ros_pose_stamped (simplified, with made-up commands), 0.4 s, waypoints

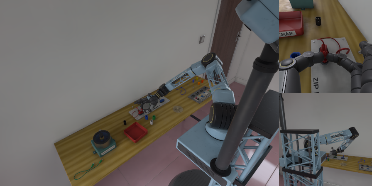R 725 42 47, 15 84 -52, 98 -17 1, 4, tips 0 -15 158, 30 95 177, 0 12 161, -30 122 159. Base. Camera -171 717 1051, 65 -48 -59, -62 -79 -5
pose: {position: {x: 0.7251, y: 0.0418, z: 0.0474}, orientation: {x: -0.666, y: -0.563, z: -0.379, w: 0.311}}
gripper: {position: 0.0038}
thumb: {thumb_x: 0.0000, thumb_y: -0.0151, thumb_z: 0.1581}
index: {index_x: 0.0303, index_y: 0.0950, index_z: 0.1766}
middle: {middle_x: 0.0000, middle_y: 0.0120, middle_z: 0.1611}
ring: {ring_x: -0.0303, ring_y: 0.1217, ring_z: 0.1593}
base: {forward: 0.0000, left: 0.0000, turn_left: 0.000}

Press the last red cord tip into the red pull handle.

pose: {position: {x: 0.7254, y: 0.0410, z: 0.0455}, orientation: {x: -0.655, y: -0.556, z: -0.397, w: 0.323}}
gripper: {position: 0.0000}
thumb: {thumb_x: 0.0000, thumb_y: -0.0019, thumb_z: 0.1496}
index: {index_x: 0.0303, index_y: 0.0949, index_z: 0.1767}
middle: {middle_x: 0.0000, middle_y: -0.0091, middle_z: 0.1477}
